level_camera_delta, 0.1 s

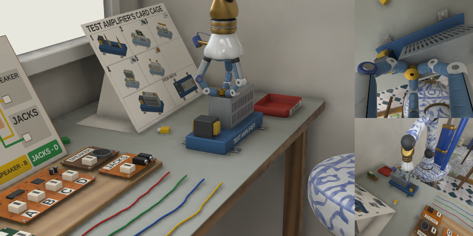R 100 393 1335, 0 100 1, 98 0 18, 20, tips 0 -21 133, 14 7 132, -15 8 133. Camera 503, -1 32 95, 100 2 0

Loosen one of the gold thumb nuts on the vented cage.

R500499501500440500485t500509495i490494494m512494493
